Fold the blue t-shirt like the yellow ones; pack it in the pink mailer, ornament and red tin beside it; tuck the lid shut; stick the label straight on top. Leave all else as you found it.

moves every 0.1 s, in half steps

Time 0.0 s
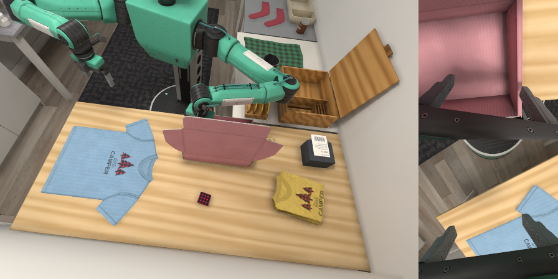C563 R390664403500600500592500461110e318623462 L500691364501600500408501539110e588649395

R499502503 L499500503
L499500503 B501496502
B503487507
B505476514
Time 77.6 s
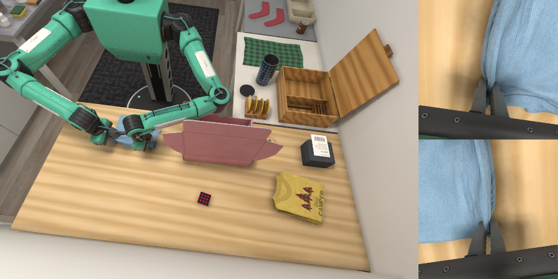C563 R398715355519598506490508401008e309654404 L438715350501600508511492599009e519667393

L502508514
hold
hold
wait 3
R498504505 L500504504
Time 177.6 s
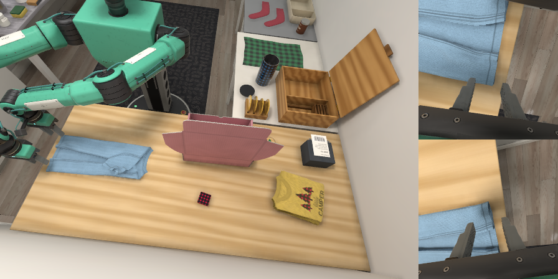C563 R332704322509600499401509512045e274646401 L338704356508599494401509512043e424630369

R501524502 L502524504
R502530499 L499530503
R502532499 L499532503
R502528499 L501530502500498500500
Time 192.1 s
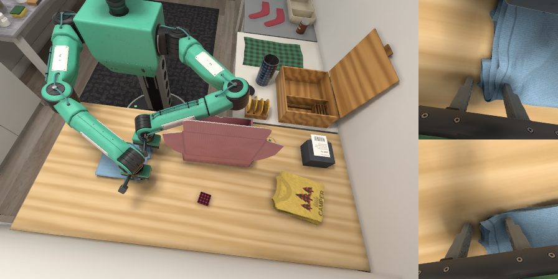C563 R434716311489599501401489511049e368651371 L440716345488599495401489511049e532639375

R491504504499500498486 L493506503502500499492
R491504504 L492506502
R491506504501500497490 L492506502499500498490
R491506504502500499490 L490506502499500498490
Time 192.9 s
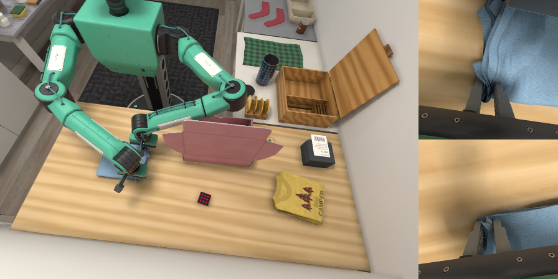C563 R430716311489599500401489512018e363650370 L437715345488599496401489511019e530639373

R491508504502500499493 L491508504499500498492
R488506503 L490508502
R488506503500500500494 L490506502502500499493
R486506504500500500494 L488506503502500499493
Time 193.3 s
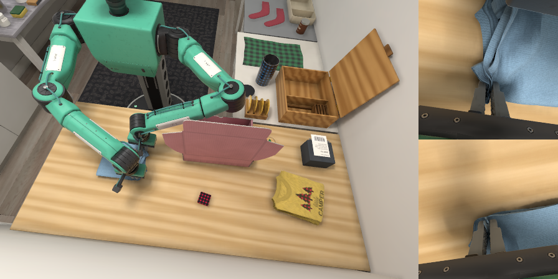C563 R429716311489599501401489511007e362650370 L435715345489599496401489511009e528639372

R486506504 L488506503500500500495
L493506503500500500495
L495508503
hold
R495508504
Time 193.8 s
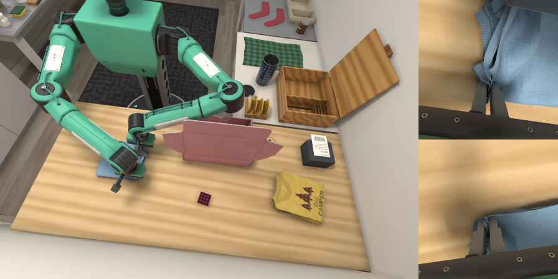C563 R428716311489599501401489511006e360650370 L434715345489599496401489511008e527639372

hold
R495504504500500500505
R497494503502500504500
R499484503502500508516
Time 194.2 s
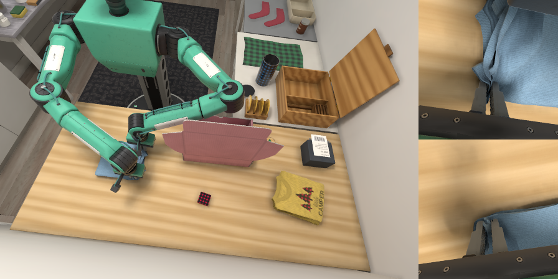C563 R427715312488599501401488512012e361649370 L434715345489599496401489511008e527639372

R505482502501500513500
R508486503501500517524
R512492503501498517500
R512496503501500517500
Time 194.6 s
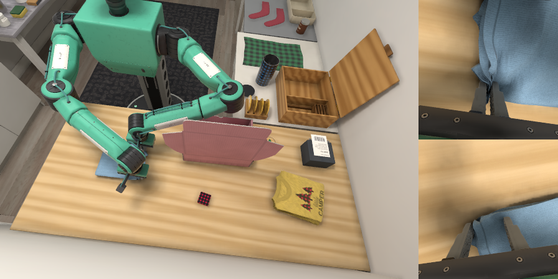C563 R430712311477597503403477511051e371648372 L434715345489599496401489511008e527639372

R508502503501500511500
R502506504
R495510503
R495510504
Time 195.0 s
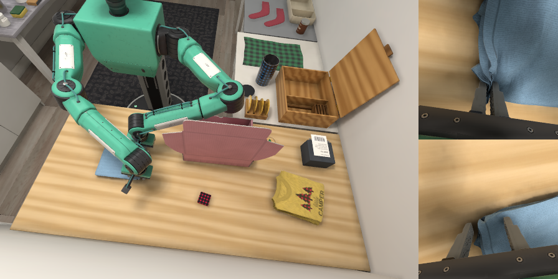C563 R431713311473596503404472511051e377649373 L434715345489599496401489511008e527639372

R497508503
hold
hold
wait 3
R494500505
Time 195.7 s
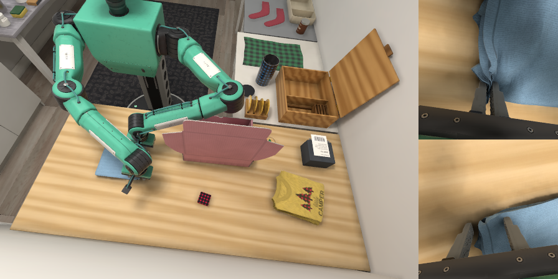C563 R431714311473596503404473511051e377649373 L434715345488599496401489511008e527639372

hold
hold
hold
hold
R495502504
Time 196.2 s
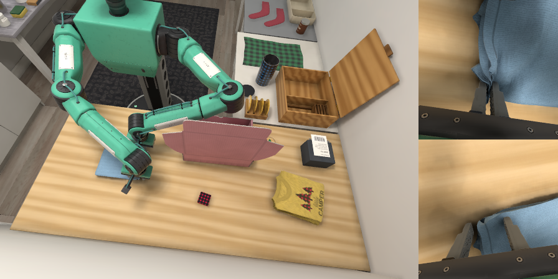C563 R430714311473596503404473511051e376649373 L434715345488599496401489511008e527639372

R495504504
R495506504
hold
R495506504
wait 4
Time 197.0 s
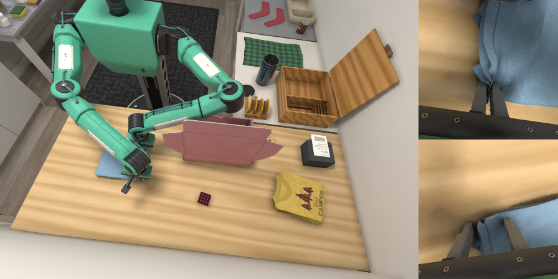C563 R430715311473596503404473511051e375649373 L434715345488599496401489511008e527639372

R494506505501500502495
R491506504501500502489
R489506505
R487504506500500500490
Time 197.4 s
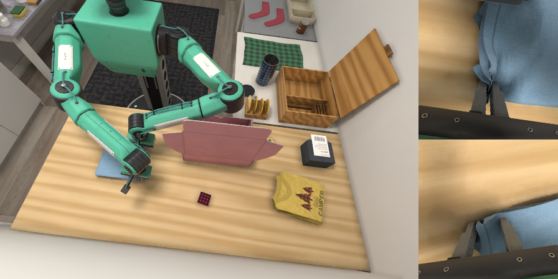C563 R430715312473596503404473511032e375650372 L434715345488599496401489511008e527639372

R486506504500500500490
R488504503501500502496
R488504503
R486506504499500503490
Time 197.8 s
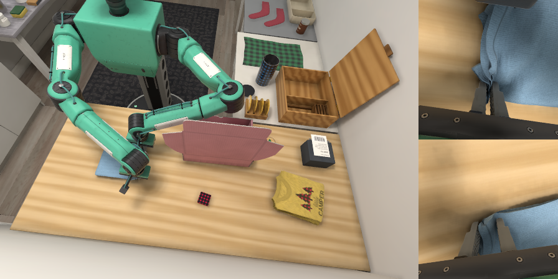C563 R428716312473596503404473510020e373650372 L434715345488599496401489511008e527639372

R486506504
R489504505500500500495
R489504505
R491504504500500500493
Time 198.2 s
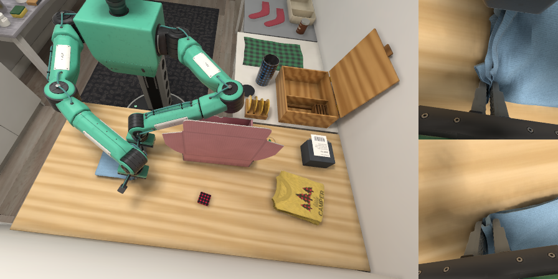C563 R426716312472596503405472511011e371649371 L434715345488599496401489511008e527639372

R491504504
R491506504500500500494
R490506502500500500494
R493506503500500500495
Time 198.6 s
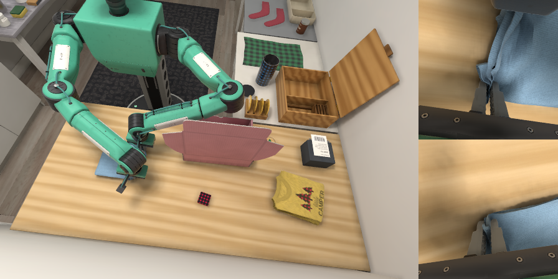C563 R425716312472596503405472511009e369649371 L434715345488599496401489511008e527639372

R493506503499500498495
hold
hold
hold
R497502503 L499502503
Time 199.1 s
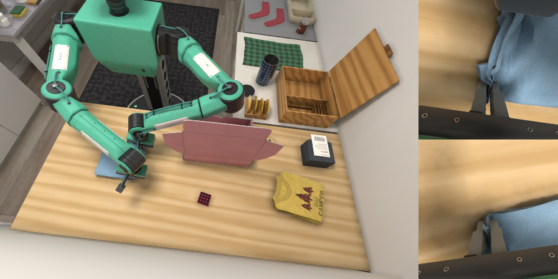C563 R425716312473596502404473511009e368649371 L434715345488599496401489511008e527639372

R497498503 L497498503
R497492503 L497490503
R497484503 L495482504
R497476503 L495476504
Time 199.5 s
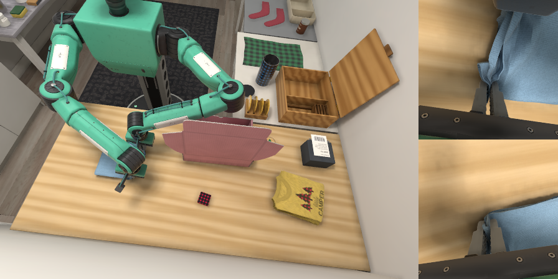C563 R425713312473596503404473511008e368648371 L434712346488599496401489511007e528638372

R495472504 L495472504497500499500
R495472504497500499500 L495470504
R494472505 L494470505497498499500
R494472505495498498500 L491470504496498502500
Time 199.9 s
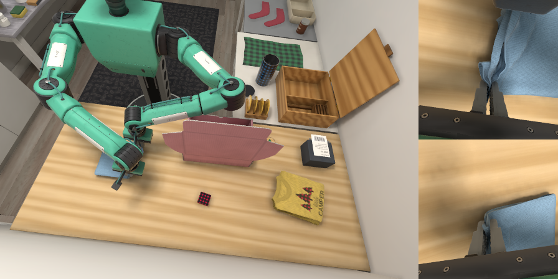C563 R424707312473596501404473511008e366644371 L433706346489599494401490511006e527635372

R492472506494498496500 L491470504496500502500
R489474505494500496500 L491470504496500500500
R489474505495498498500 L488472503494500501500
R489476505493498499500 L488476503494500501500
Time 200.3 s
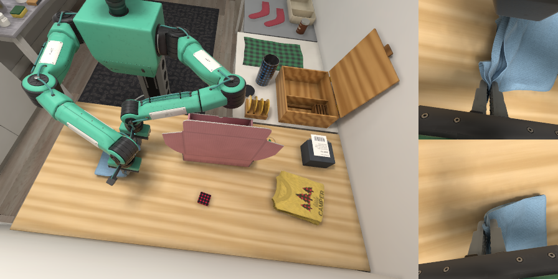C563 R422701313475597496404476511008e360640370 L431700346488599490401489511006e527632373

R491480504492498497500 L491480504496500500500e492490497
R491486504 L493484503496500500500e493488499
R493490503497500499500 L495488503e495496498
L496494502
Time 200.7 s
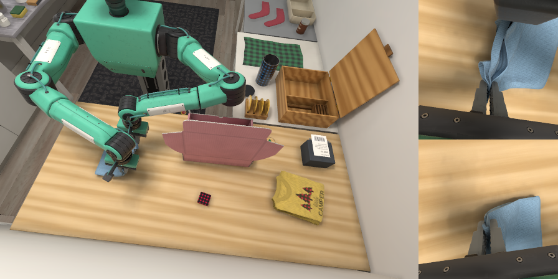C563 R421698313476597492403477511008e357637370 L430696346488599488401489511006e526629373

hold
hold
R497500503
L497498503
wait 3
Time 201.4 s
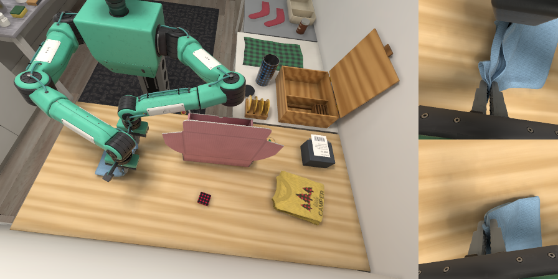C563 R421699313476597492403477511008e356637370 L430696346488599488401489512006e526629373

R495496503497500499500 L495496503498498501500
R491490504497500497500 L490490502
R485482505497498497500 L485482505496500500500
R483478506494498496500 L481476507
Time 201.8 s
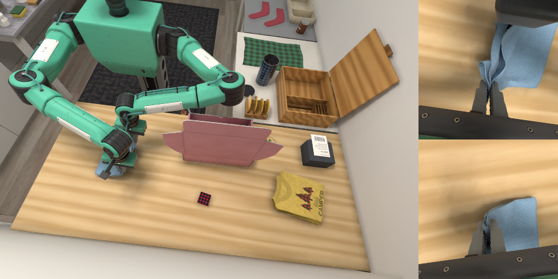C563 R419696313478597490403479511008e353636370 L428694347488598486401489511006e525628372

R481472507491500495500 L477472508496500500500
R479468507491500495500 L477468506493500499500
R477468508491498495500 L475464507493498499500
R479466507489498496500 L475462507494498501500
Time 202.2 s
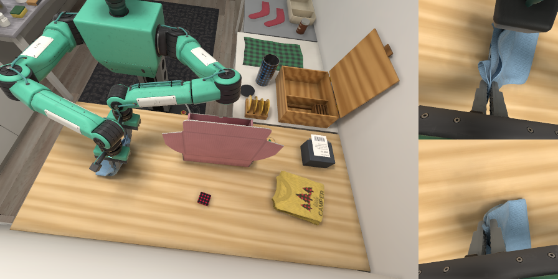C563 R415689314481597483402483511008e345631371 L423686348488598481401490511006e521624371

R479466507489498496500 L477464508492500502500
R480466509491498495500 L477464508491500500500
R480464509491498495500 L477462508491500500500e476476496
R482464508489498494500 L477462508493500499500
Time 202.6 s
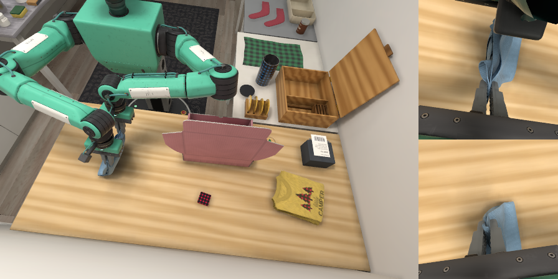C563 R411682316485596475401487511008e337626372 L418678349488596475401491512006e517619370

R484462509489500494500 L481462511491498500500
R483462510489500496500 L481462511491498500500
R483464510489498494500 L481462511491500500500
R484464512489498494500 L479462512489500501500
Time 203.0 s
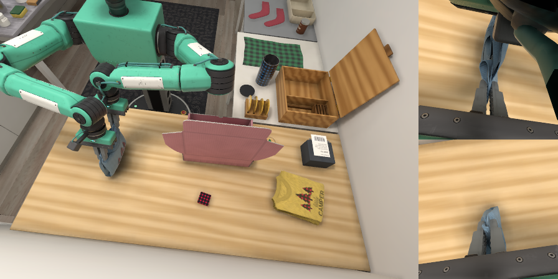C563 R408674317489594467401492511008e330622374 L414670351488594469401491511006e513613371

R484462514489500494500 L482462513489500501500
R487462515489500494500 L483462515489500501500
R486462513486500493500 L484460514489498501500e485474507
R488462512486500493500 L486460513489498501500
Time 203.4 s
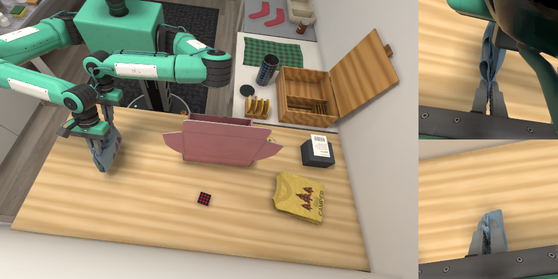C563 R405666320492590458401497512008e323618377 L411662353488591461401492511006e510607372

R492460512489500494500 L490458511490500498500
R496458511489500496500 L493458510490500498500
R497458508489500496500 L497456508491500500500
R499458507491500495500 L499456507493500499500
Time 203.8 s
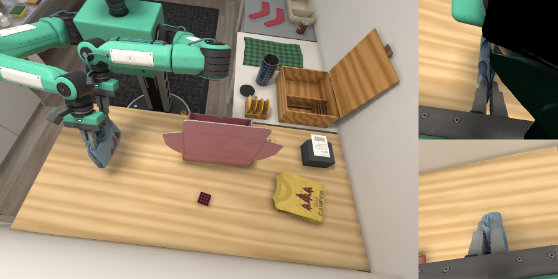C563 R405657321495587451401501512008e320614380 L410652355489589455401493512006e508601375

R498462505492500497500 L499462507495498498500
R498468505495500498500 L498468505
R497476503495500498500 L497476503497500499500
R499482503 L499484503
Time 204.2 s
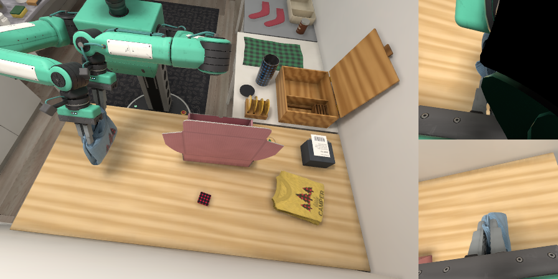C563 R405650322496585447401503511008e319611381 L410646355490588453401494511006e508598377

L497490503
L497496503498500501500
hold
R497500503499500498500 L499500503
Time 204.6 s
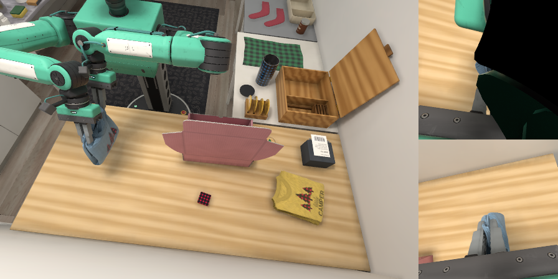C563 R405650322497585447401503511008e319610382 L410646355490587452401494511006e508597377

hold
hold
hold
hold
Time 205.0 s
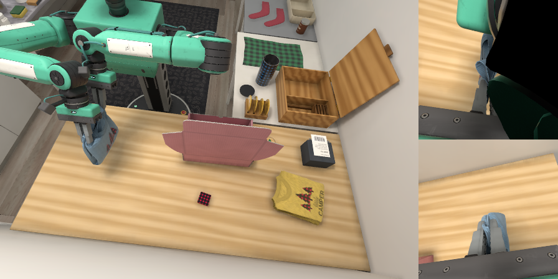C563 R405650322497585447401504511008e318610382 L411646355490587452401494511006e508597377

hold
hold
hold
hold
hold
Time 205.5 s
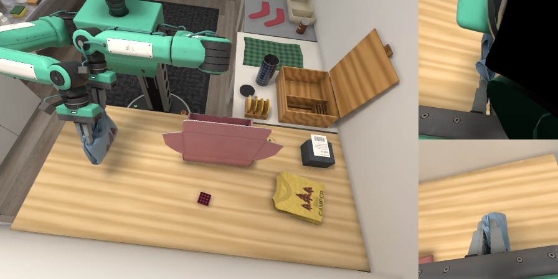C563 R405650322497585447401504511008e318610382 L411646355490587452401494511006e508597377

B497501500
B486505500
B471511500
B458516501
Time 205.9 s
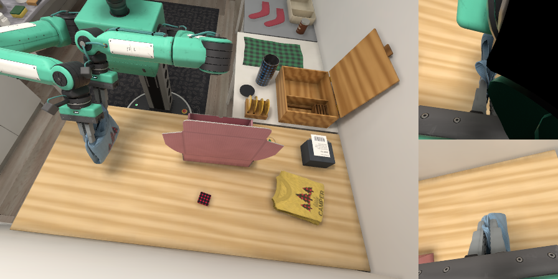C563 R406652325497586448401504512008e321610388 L412647358490588454401495511006e511597383

B452518501
B451519501
B456518501
B466514501
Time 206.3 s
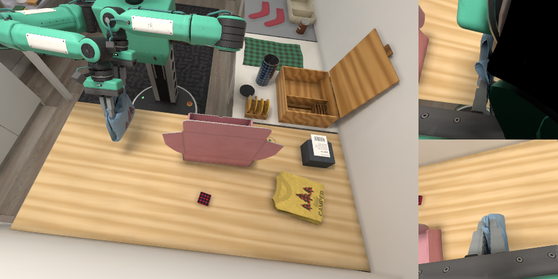C563 R419649349497584446401504511008e332609408 L425645383490587452401494511006e522597404

B480508500
B493504500
B500508500
B501519500
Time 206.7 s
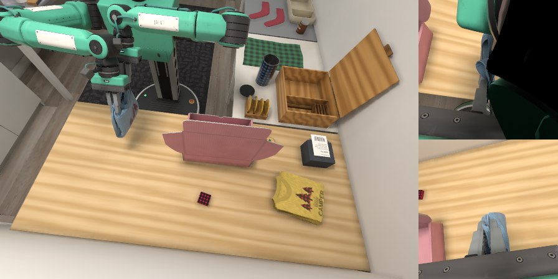C563 R421650353497585447401504511008e336610413 L427646386490587452401495511006e526597409

B500532500
B500543500
B499552500
B499559500
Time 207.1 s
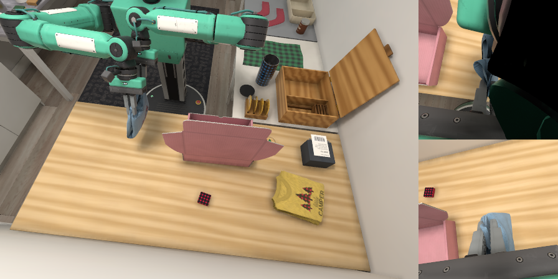C563 R440649351497585447401504511008e353609411 L445645384490587452401494511006e544597407

B500563499
B501564499
B500563500
B500559500
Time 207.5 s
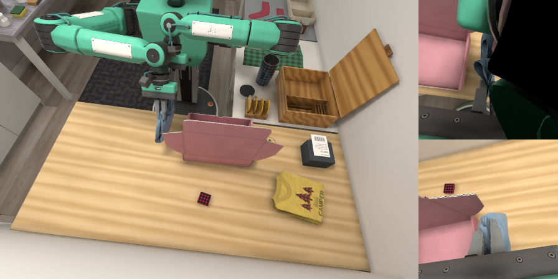C563 R467650348497585447401504511008e380609408 L473646381490587452401494511006e570597404

B500554500
B500547501
B500537500
B500524499
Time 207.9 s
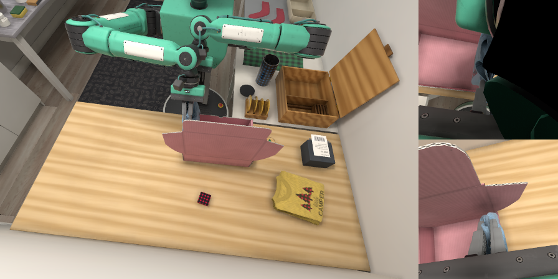C563 R488650345497585447401503511008e399611406 L494646379489587452401494511006e589597400

B500512500
hold
hold
hold
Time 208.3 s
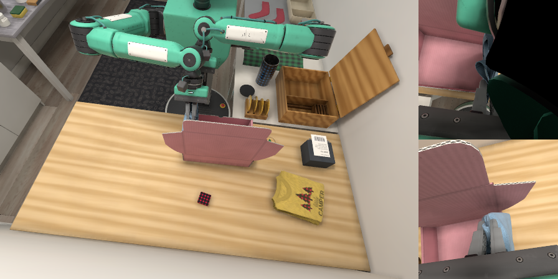C563 R490649345497585447401504511008e402610405 L496645379490587452401494511006e592596400

hold
hold
hold
hold
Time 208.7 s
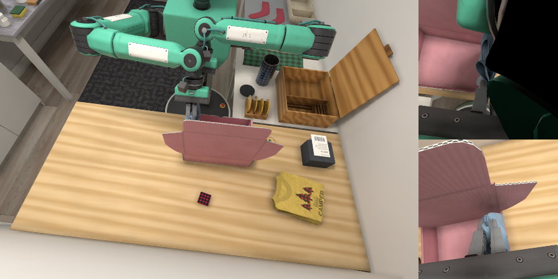C563 R491650345497585447401504511008e402610405 L496646378490587452401494511006e592597400

hold
hold
L499500503
hold
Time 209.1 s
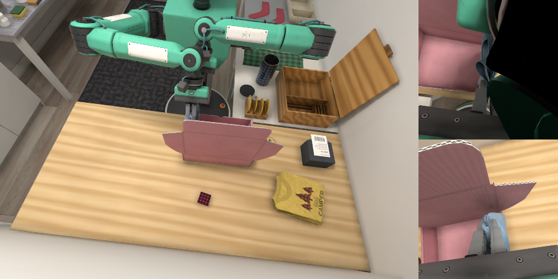C563 R491650345497585447401504511008e402610405 L496646378490587452401494511006e592597400

hold
hold
hold
hold
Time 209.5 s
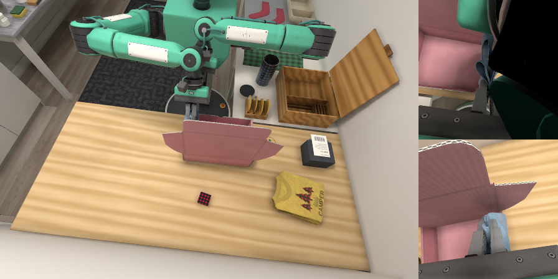C563 R491650345497585447401504511008e402610405 L496646378490587452401494511006e592597400

hold
R503500503 L503500503
R512500501 L512500501
R521500502 L521500502
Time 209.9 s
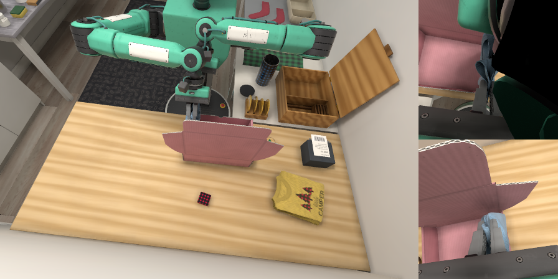C563 R492650345497585447401504511008e404610405 L498646378490587452401494511006e594597400

R527500501 L527500501
R533500500498500501500 L533500500
R539500499 L537500498
R541500499497500499500 L539500498499500498500
